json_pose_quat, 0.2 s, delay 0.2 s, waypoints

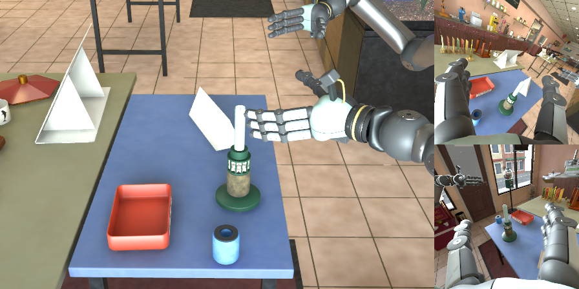R 521 -320 377, 46 89 -7, 89 -46 -5, 126, tips 0 -75 145, 23 74 147, 0 74 147, -23 74 147. L 546 209 424, 83 -56 -7, -52 -80 29, 126, tips 0 76 145, 23 -74 147, 0 -74 147, -23 -74 147. Base. Camera 542 1017 822, 12 -84 -52, -99 -15 0
{"right": {"position": [0.521, -0.320, 0.377], "rotation": [0.369, -0.634, -0.366, -0.572], "gripper": 0.126, "thumb": [0.000, -0.075, 0.145], "index": [0.023, 0.074, 0.147], "middle": [0.000, 0.074, 0.147], "ring": [-0.023, 0.074, 0.147]}, "left": {"position": [0.546, 0.209, 0.424], "rotation": [0.294, 0.725, -0.108, 0.614], "gripper": 0.126, "thumb": [0.000, 0.076, 0.145], "index": [0.023, -0.074, 0.147], "middle": [0.000, -0.074, 0.147], "ring": [-0.023, -0.074, 0.147]}, "base": [0.000, 0.000, 0.000]}

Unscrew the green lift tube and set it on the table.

{"right": {"position": [0.519, -0.323, 0.377], "rotation": [0.369, -0.633, -0.367, -0.573]}, "left": {"position": [0.545, 0.207, 0.424], "rotation": [0.294, 0.724, -0.109, 0.615]}, "base": [0.081, -0.035, -0.015]}
